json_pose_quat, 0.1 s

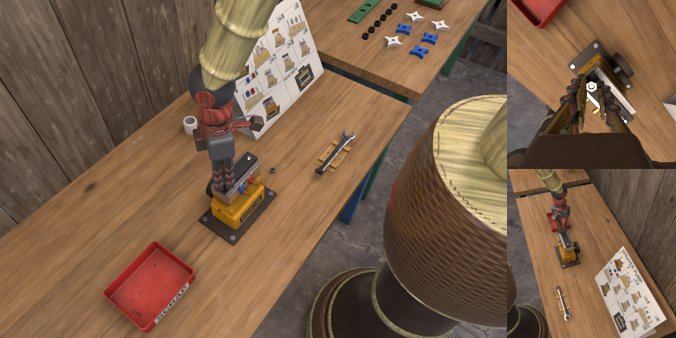R 574 41 197, 0 0 -100, 53 -85 0, 16. Camera 354 503 902, 18 -58 -80, -96 -29 0
{"arm": {"position": [0.574, 0.041, 0.197], "rotation": [0.001, -0.961, -0.275, -0.002], "gripper": 0.016}}

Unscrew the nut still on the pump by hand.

{"arm": {"position": [0.573, 0.042, 0.197], "rotation": [0.001, -0.850, -0.526, -0.001], "gripper": 0.011}}
